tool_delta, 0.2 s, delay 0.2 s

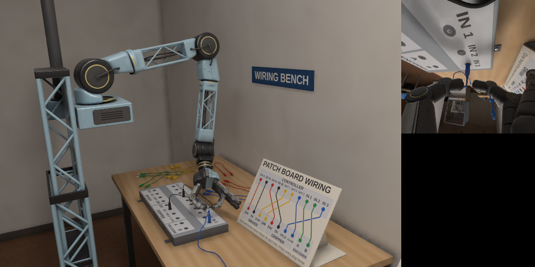R 2 671 1390, 6 72 -69, 99 3 11, 16, tips 0 -21 158, 30 122 159, 0 18 160, -30 120 161. Base. Camera 765, -1 24 97, 100 5 0

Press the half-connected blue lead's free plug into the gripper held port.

R449498441504524505499t500500499i500502499m500500500r500504496 B500500500
